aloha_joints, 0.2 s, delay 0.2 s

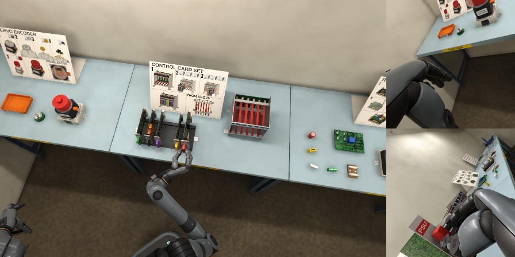R joints -14 20 -1 136 106 91 -29, 428 -464 219, 73 -68 9, -69 -72 4, 5, tips 16 33 123, 24 55 125, 6 55 124, -13 55 120. L joints 30 76 -19 130 59 -81 52, 546 262 232, 0 0 -100, -100 0 0, 96, tips 17 13 122, 29 -106 123, 6 -107 125, -18 -107 121. Torso joints 676. Base. Camera 104 -305 1368, 32 -21 -93, -55 -83 0
[0.517, 1.331, -0.331, 2.263, 1.032, -1.413, 0.913, 1.00, 0.017, 0.013, 0.122, 0.029, -0.106, 0.123, 0.006, -0.107, 0.125, -0.018, -0.107, 0.121, -0.240, 0.342, -0.023, 2.379, 1.841, 1.582, -0.508, 0.05, 0.016, 0.033, 0.123, 0.024, 0.055, 0.125, 0.006, 0.055, 0.124, -0.013, 0.055, 0.120, 0.676, 0.000, 0.000, 0.000]

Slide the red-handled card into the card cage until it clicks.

[0.515, 1.332, -0.332, 2.263, 1.029, -1.412, 0.913, 1.00, 0.017, 0.013, 0.122, 0.029, -0.106, 0.123, 0.006, -0.107, 0.125, -0.018, -0.107, 0.121, -0.538, 0.374, 0.141, 2.437, 1.964, 1.454, -0.298, 0.00, 0.025, 0.082, 0.092, 0.022, 0.025, 0.107, 0.006, 0.041, 0.116, -0.013, 0.049, 0.118, 0.677, 0.000, 0.000, 0.000]
